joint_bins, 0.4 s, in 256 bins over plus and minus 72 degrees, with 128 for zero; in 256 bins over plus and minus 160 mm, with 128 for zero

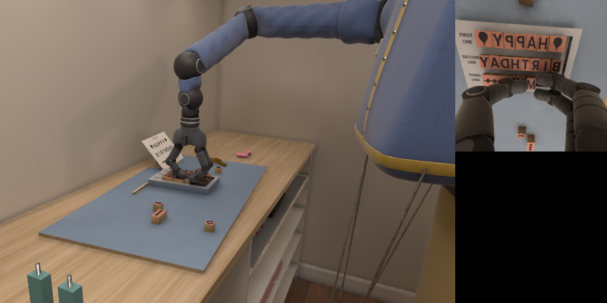R joints 93 35 -115 113 -68 -7 -10, 661 -149 50, 0 1 -100, -100 7 0, 11, tips 0 -17 158, 15 16 160, -15 16 160. Torso joints 808. Base. Camera 328 868 455, 19 -94 -28, -98 -21 5

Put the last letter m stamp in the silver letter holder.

128 128 127 128 129 128 128 0 128 127 129 128 129 128 128 129 128 128 128 128 128
